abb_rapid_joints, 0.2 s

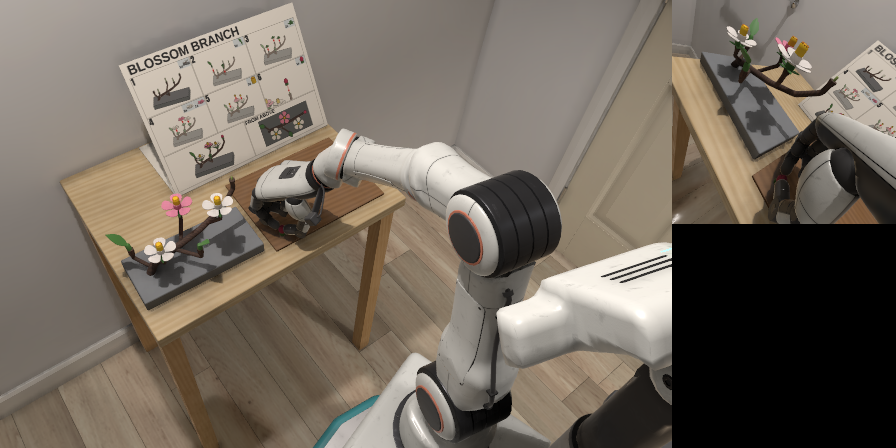R joints 28 3 125 39 35 -85, 545 -146 24, 0 0 -100, 98 19 0, 1, tips 25 49 155, 26 79 157, 9 62 95, -14 57 85, -30 58 77. Torso joints 346. Base. Camera 44 412 997, 34 -52 -79, -80 -59 4
MoveAbsJ [28.2,3.1,124.9,38.6,35.4,-85.4], vmax, fine, tool0;
g_MoveTo 0.6;
Set_thumb [24.6,48.5,154.9];
Set_index [26.3,78.9,156.7];
Set_middle [9.0,62.0,94.9];
Set_ring [-13.6,57.5,85.0];
Set_little [-30.3,57.7,76.8];
Set_torso [345.7];
Set_base [0.0,0.0,0.0];

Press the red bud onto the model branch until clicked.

MoveAbsJ [28.1,0.4,122.7,32.0,39.5,-79.9], vmax, fine, tool0;
g_MoveTo 0.1;
Set_thumb [24.8,52.9,153.1];
Set_index [26.9,75.4,154.8];
Set_middle [9.0,62.5,92.0];
Set_ring [-13.7,58.0,83.4];
Set_little [-30.3,58.5,74.8];
Set_base [0.0,-0.1,0.0];
